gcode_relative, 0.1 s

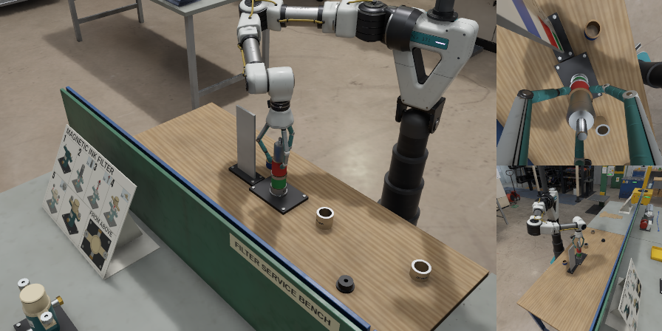R 401 -295 965, -1 0 -100, -44 90 1, 42, tips 0 -25 198, 24 15 199, -24 15 199. Base. Camera 1525 459 1968, -63 -49 -60, -61 79 -1

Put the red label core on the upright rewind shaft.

G91 G1 X0.0 Y0.0 Z0.0 A0.0 B0.0 C0.0 S27.0
M100 (index) 0.0 1.0 1.0
